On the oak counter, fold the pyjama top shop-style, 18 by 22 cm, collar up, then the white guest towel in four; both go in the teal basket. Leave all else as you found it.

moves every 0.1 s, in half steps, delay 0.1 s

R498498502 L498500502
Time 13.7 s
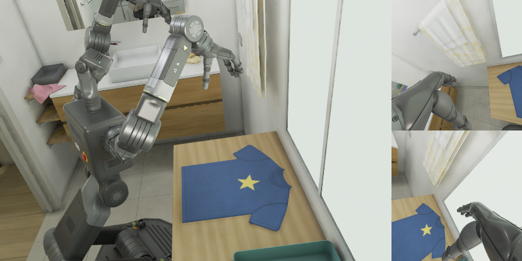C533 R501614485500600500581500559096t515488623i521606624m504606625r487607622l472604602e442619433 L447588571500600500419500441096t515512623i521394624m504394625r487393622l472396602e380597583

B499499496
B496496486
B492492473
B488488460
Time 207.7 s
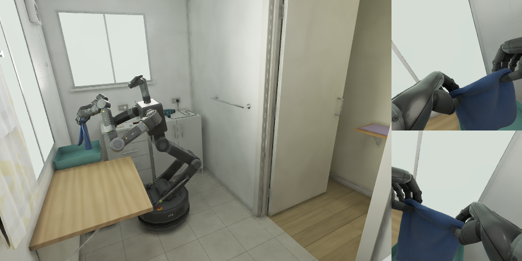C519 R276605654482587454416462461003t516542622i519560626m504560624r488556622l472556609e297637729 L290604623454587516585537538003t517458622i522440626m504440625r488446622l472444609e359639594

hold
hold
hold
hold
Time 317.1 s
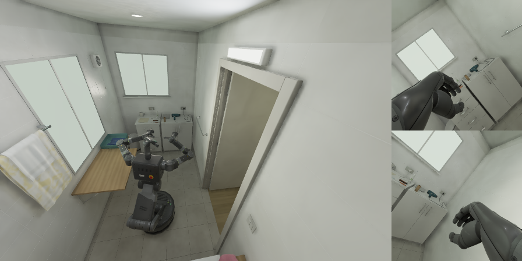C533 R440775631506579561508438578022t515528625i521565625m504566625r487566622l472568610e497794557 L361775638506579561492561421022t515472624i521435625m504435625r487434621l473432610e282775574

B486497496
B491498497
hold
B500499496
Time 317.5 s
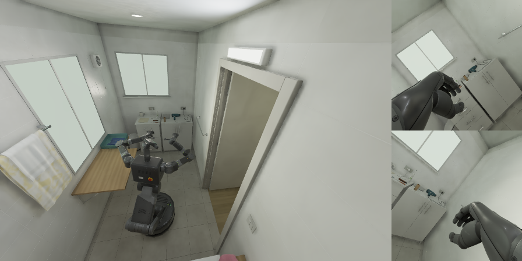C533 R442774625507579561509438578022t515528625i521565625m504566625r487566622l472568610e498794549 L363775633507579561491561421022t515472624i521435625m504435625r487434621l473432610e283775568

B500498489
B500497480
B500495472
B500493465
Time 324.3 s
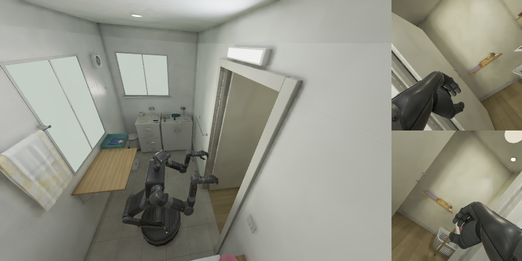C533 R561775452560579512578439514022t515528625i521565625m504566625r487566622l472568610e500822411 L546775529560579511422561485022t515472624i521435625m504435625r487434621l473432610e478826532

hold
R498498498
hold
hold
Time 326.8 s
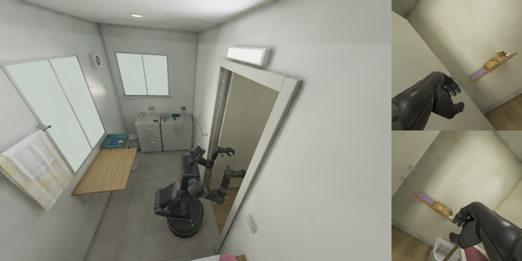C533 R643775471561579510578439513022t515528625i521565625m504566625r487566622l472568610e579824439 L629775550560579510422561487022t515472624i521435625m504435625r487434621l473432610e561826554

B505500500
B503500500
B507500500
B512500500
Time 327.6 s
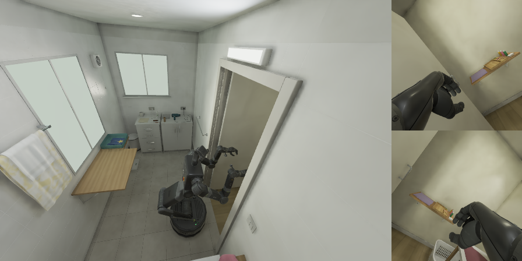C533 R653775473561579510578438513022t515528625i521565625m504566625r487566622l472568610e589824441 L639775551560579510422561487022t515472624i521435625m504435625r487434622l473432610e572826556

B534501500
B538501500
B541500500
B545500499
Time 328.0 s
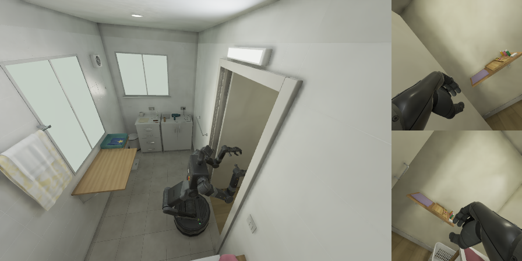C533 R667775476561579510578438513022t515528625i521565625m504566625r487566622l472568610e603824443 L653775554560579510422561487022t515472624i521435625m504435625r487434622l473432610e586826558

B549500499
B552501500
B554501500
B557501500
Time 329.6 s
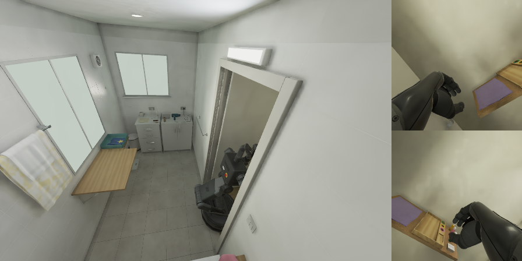C533 R770775490561579510578438512022t515528625i521565625m504566625r487566622l472568610e706824459 L757775569560579510422561487022t515472624i521435625m504435625r487434621l473432610e689826573

B563501499
B561501500
B559501500
B557501500
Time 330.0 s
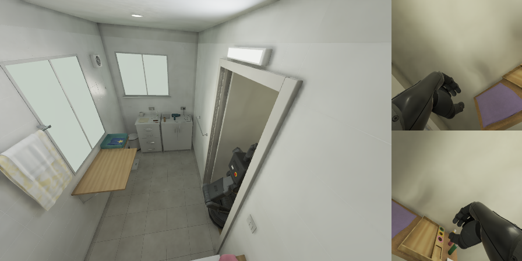C533 R797775494561579509578438512022t515528625i521565625m504566625r487566622l472568610e733824463 L784775572560579510422561488022t515472624i521435625m504435625r487434621l473432610e716826577

B554501500
B550500500
B548500499
B545501499
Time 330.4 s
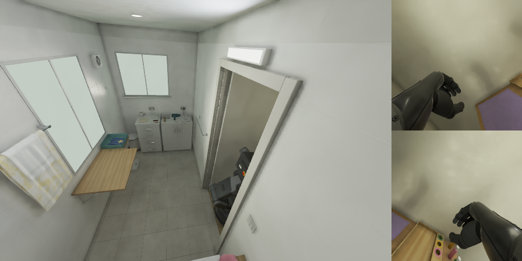C533 R821775498561579509578439512022t515528625i521565625m504566625r487566622l472568610e756824466 L807775576560579510422561488022t515472624i521435625m504435625r487434622l473432610e740826580

B542501500
B537500500
B533500500
B529501500
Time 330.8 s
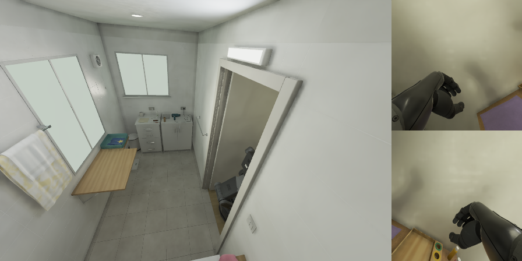C533 R839775500561579509578439512022t515528625i521565625m504566625r487566622l472568610e775824468 L826776579560579510422561488022t515472624i521435625m504435625r487434621l473432610e758826583

B526501500
B521500500
B517500500
B512500500
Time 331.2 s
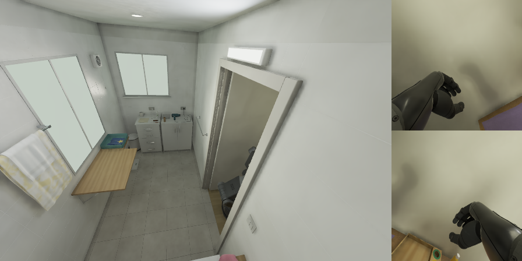C533 R850775502561579509578438512022t515528625i521565625m504566625r487566622l472568610e786824470 L837775580560579510422561488022t515472624i521435625m504435625r487434622l473432610e769826585

B507500500
hold
hold
hold
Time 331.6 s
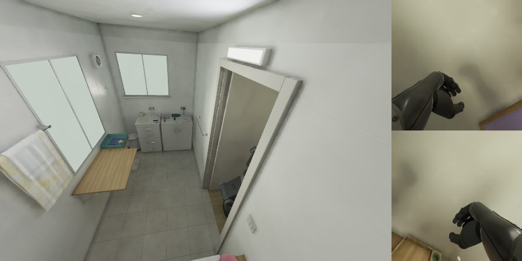C533 R853775502561579509578438512022t515528625i521565625m504566625r487566622l472568610e789824471 L840775580560579510422561488022t515472624i521435625m504435625r487434621l473432610e773826585

hold
hold
B499500500
B496500500
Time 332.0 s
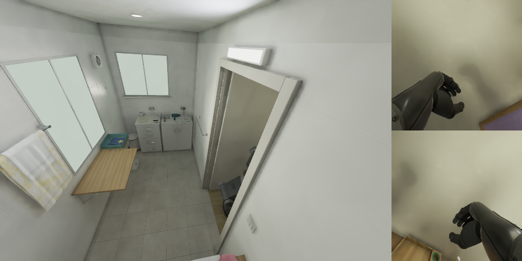C533 R853775502561579509578438512022t515528625i521565625m504566625r487566622l472568610e789824471 L840775580560579510422561488022t515472624i521435625m504435625r487434621l473432610e772826585

B492500500
B487499500
B483499500
B479499500
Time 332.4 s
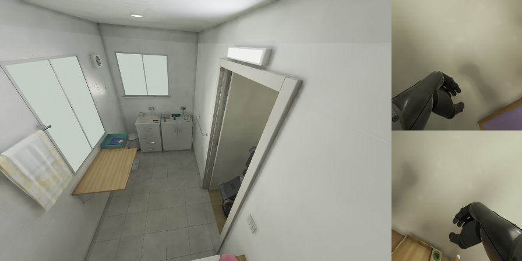C533 R850775502561579509578439512022t515528625i521565625m504566625r487566622l472568610e786824470 L837775580560579510422561488022t515472624i521435625m504435625r487434622l473432610e769826585

B475499500
B471499501
B467499501
B462499500
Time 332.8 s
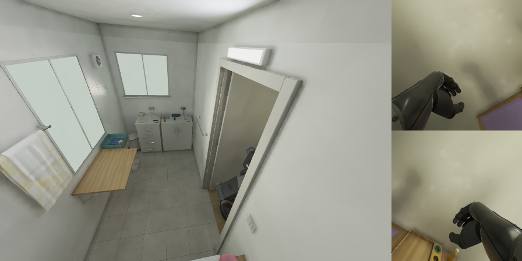C533 R840775500561579509578438512022t515528625i521565625m504566625r487566622l472568610e775824468 L826775578560579510422561488022t515472624i521435625m504435625r487434621l473432610e759826583

B459499500
B456498501
B452498501
B448498500
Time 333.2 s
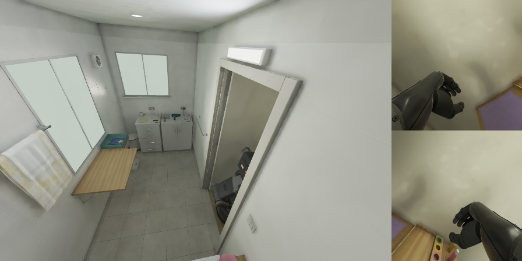C533 R822774497561579510578438512022t515528625i521565625m504566625r487566622l472568610e758824466 L809775576560579510422561487022t515472624i521435625m504435625r487434621l473432610e741826580

B445498500
R496496500 L496496500 B442498501
B441498501
B437498500
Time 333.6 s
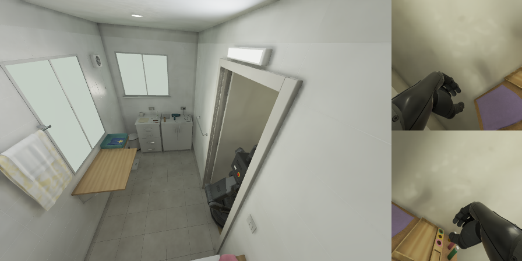C533 R799774493561579510578438512022t515528625i521565625m504566625r487566622l472568610e735824462 L785775572560579510422561487022t515472624i521435625m504435625r487434621l473432610e718826576

B435498500
B433498501
B431497501
B428497501
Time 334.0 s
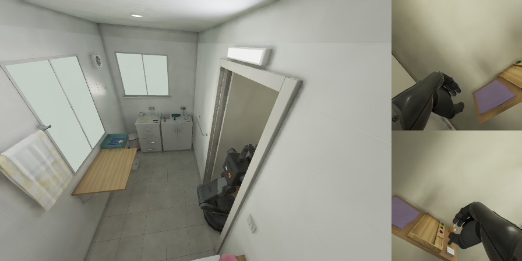C533 R771774489561579510578438513022t515528625i521565625m504566625r487566622l472568610e707824457 L758775567560579510422561487022t515472624i521435625m504435625r487434621l473432610e690826572

B428497501
B426498501
B427498500
B426497500
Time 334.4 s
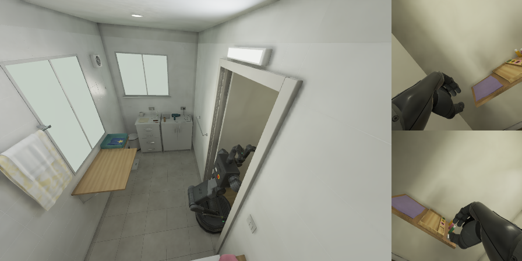C533 R740774484561579510578438513022t515528625i521565625m504566625r487566622l472568610e676824452 L726775562560579510422561487022t515472624i521435625m504435625r487434622l473432610e659826566

B425497501
B424497501
B424497501
B424497501
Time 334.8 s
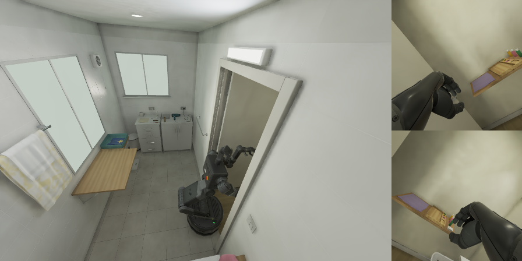C533 R708775478561579510578439513022t515528625i521565625m504566625r487566622l472568610e644824446 L694775557560579510422561487022t515472624i521435625m504435625r487434621l473432610e627826561

B425498501
B426498501
B427497501
B428497500
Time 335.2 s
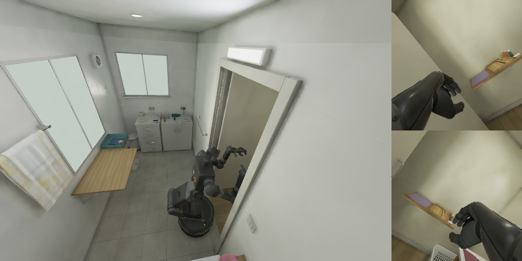C533 R676775473561579510578438513022t515528625i521565625m504566625r487566622l472568610e612824441 L662775551560579510422561487022t515472624i521435625m504435625r487434621l473432610e594826555

B430497500
B431498501
B434498501
B437498501
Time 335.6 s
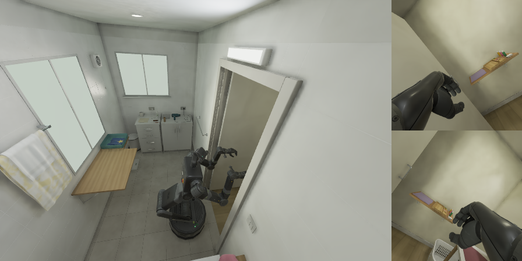C533 R645774468561579510578438513022t515528625i521565625m504566625r487566622l472568610e582824435 L631775546560579511422561487022t515472624i521435625m504435625r487434621l473432610e564826550

B439497501
B442498500
B443498500
B448498501
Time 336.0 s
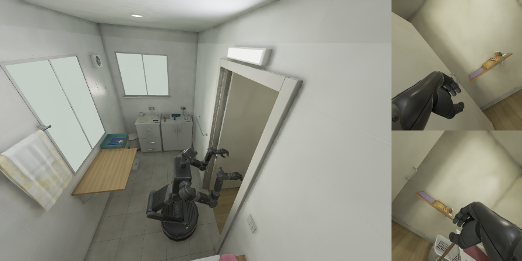C533 R619775463561579510578439513022t515528625i521565625m504566625r487566622l472568610e556824430 L605775541560579511422561486022t515472624i521435625m504435625r487434621l473432610e537826545

B451498501
B454499500
B457499500
B461498500
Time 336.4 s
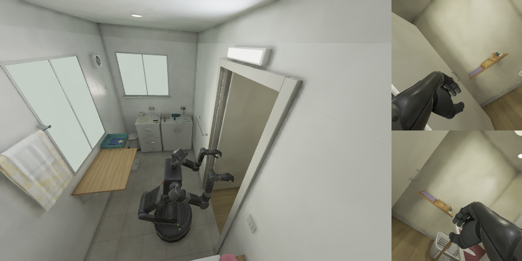C533 R598775459561579511578438514022t515528625i521565625m504566625r487566622l472568610e534824427 L583775537560579511422561486022t515472624i521435625m504435625r487434622l473432610e516826541

B465498501
B469499501
B473499500
B478499500
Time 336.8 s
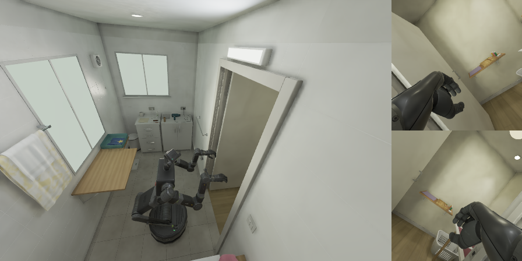C533 R582774456561579511578438514022t515528625i521565625m504566625r487566622l472568610e519824424 L568775535560579511422561486022t515472624i521435625m504435625r487434622l473432610e500826538

B481500500
B486500500
B490500500
B494499500
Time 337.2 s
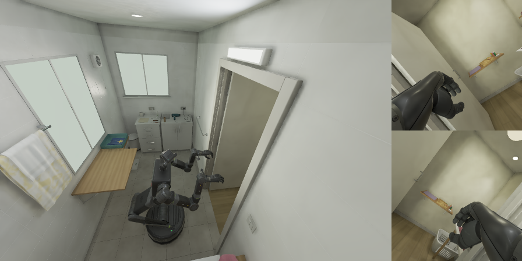C533 R574774455561579511578438514022t515528625i521565625m504566625r487566622l472568610e511824422 L559775533560579511422561486022t515472624i521435625m504435625r487434621l473432610e492826537

hold
hold
hold
hold
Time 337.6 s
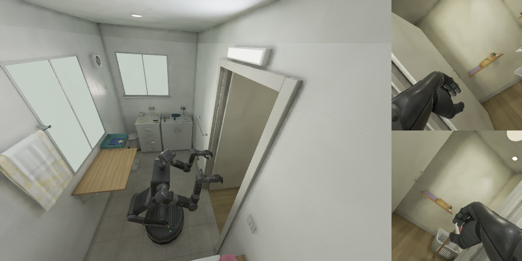C533 R573775455561579511578438514022t515528625i521565625m504566625r487566622l472568610e509824422 L558775533560579511422561486022t515472624i521435625m504435625r487434622l473432610e490826536

hold
hold
hold
hold
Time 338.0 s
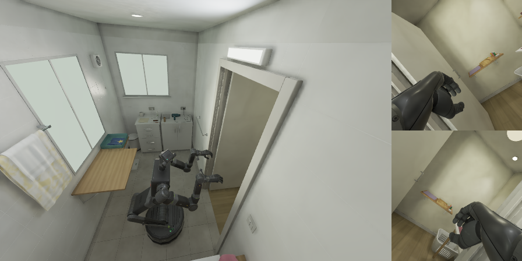C533 R572774455561579511578438514022t515528625i521565625m504566625r487566622l472568610e509824422 L558775533560579511422561486022t515472624i521435625m504435625r487434621l473432610e490826536

R496480498e513482486 L496474498500500498500e511480516
R492458498500500498500e527462473 L492448498500500496500e523458535
R490440498500500496500e537444463 L490428498502500494500e528436549
R490436496e538436457 L490420498502500494500e530424557
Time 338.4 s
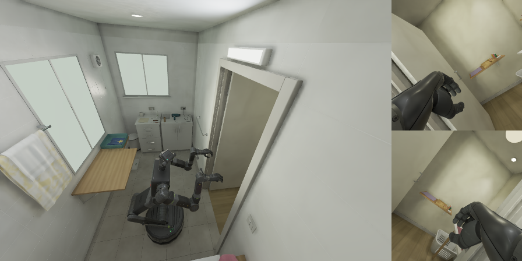C533 R572769454561578511577438514022t515528625i521565625m504566625r487566622l472568610e512820419 L557768532562578511423563486022t515472624i521435625m504435625r487434622l473432610e493821539

R488428496502500496500e538424455 L488408498500500494500e528408563
R488422496502500496500e534420461 L488402498500500494500e524406549
R488418496e529420473 L488398498500502492500e525410523
R488420496500498496500e523422477 L488402496500502492500e519414515
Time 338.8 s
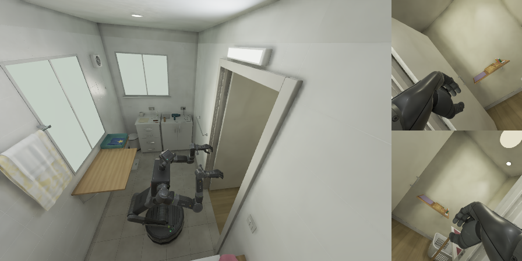C533 R570754454563577511575436513022t515528625i521565625m504566625r487566622l472568610e520805411 L556750532565575512426566487022t515472624i521435625m504435625r487434622l473432610e499804551

R488426496e517430487 L488406496500500494500e513414517
R488432496502500496500e512442498 L488412498502500494500e510422510
R490438496502500496500 L488424498502500494500
R492450498 L490440498500500494500
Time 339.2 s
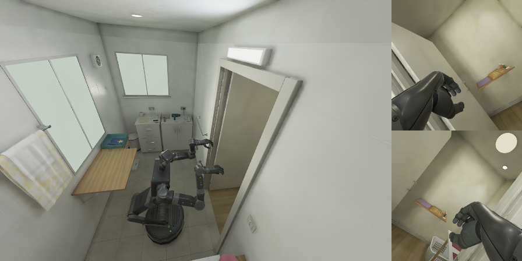C533 R568740453565575512574434513022t515528625i521565625m504566625r487566622l472568610e524790408 L554731532568572512429569488022t515472624i521435625m504435625r487434622l473432610e502786553

R494468498 L494462498
hold
hold
hold
R498498500 B500500499
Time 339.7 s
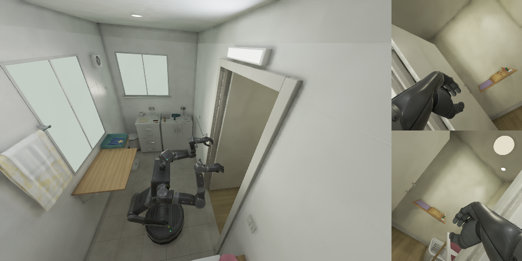C533 R568735453566575512573433513022t515528625i521565625m504566625r487566622l472568610e524784409 L553725531569571512430570487022t515472624i521435625m504435625r487434622l473432610e503779552

B500499494
B499499487
B499499480
B499498474
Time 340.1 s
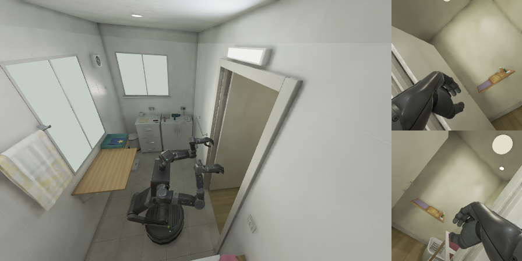C533 R567735449566575510574433511022t515528625i521565625m504566625r487566622l472568610e523784407 L555725528570571510430571489022t515472624i521435625m504435625r487434622l473432610e504779551

B499497468
B498497461
L498496498 B498496455
B498496450
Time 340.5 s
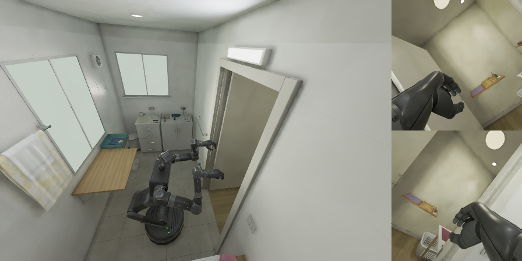C533 R564735432567575503575433503022t515528625i521565625m504566625r487566622l472568610e517784397 L560725512570571503429571497022t515472624i521435625m504435625r487434622l473432610e512779541

B498495444
B497495438
B497495435
B496495431
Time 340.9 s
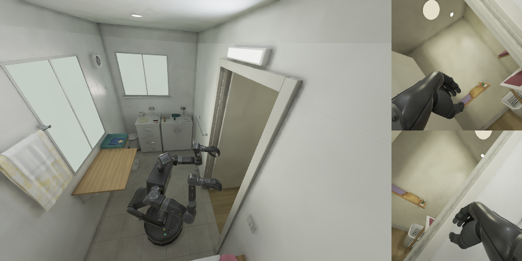C533 R555735406566575491574433490022t515528625i521565625m504566625r487566622l472568610e503784380 L565725486570571491430571509022t515472624i521435625m504435625r487434622l473432610e522779524

B496494427
B496493423
B497493421
B497494418
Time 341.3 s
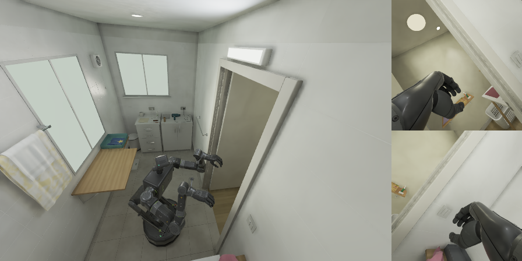C533 R537735376563575477570433474022t515528625i521565625m504566625r487566622l472568610e481784362 L564725451566571475433571524022t515472624i521435625m504435625r487434622l473432610e531779498

B496494416
B496493415
B496493415
B496493416
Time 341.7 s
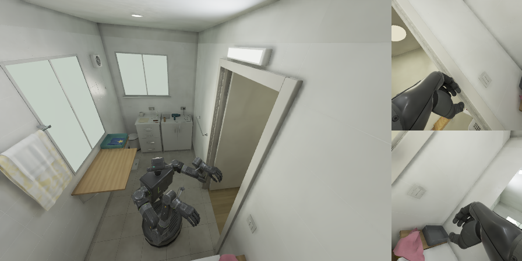C533 R509735347555575462561433457022t515528625i521565625m504566625r487566622l472568610e451784348 L554725413558571459442571540022t515472624i521435625m504435625r487434621l473432610e534779468

B496493417
B496493418
B496494418
B496494421
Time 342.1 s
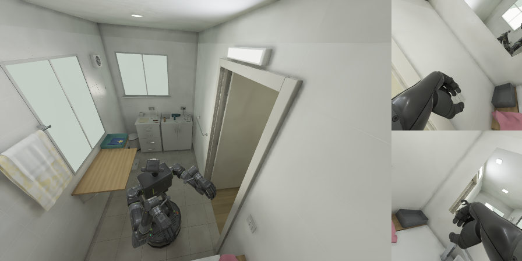C533 R475735326543575449548433443022t515528625i521565625m504566625r487566622l472568610e419784342 L535725379546571446454571554022t515472624i521435625m504435625r487434622l473432610e529779437

B496494424
B496494427
B497494429
B497494435
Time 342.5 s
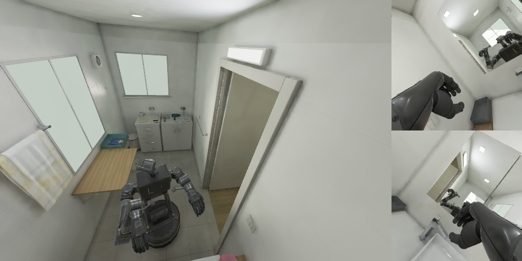C533 R440735316531575441534433434022t515528625i521565625m504566625r487566622l472568610e389784344 L511725353532571437467571563022t515472624i521435625m504435625r487434622l473432610e518779411

B497495439
B498496445
B498496449
B498496455
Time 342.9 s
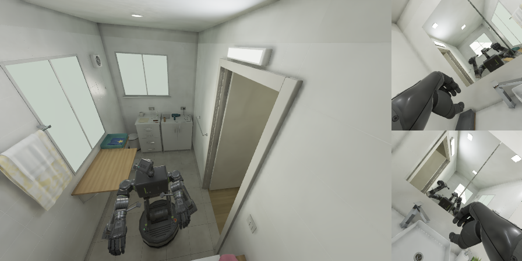C533 R412735313520575436522433429022t515528625i521565625m504566625r487566622l472568610e366784350 L488725337521571433479571568022t515472624i521435625m504435625r487434622l473432610e505779392

B498497461
B498497467
B499498473
B499499480
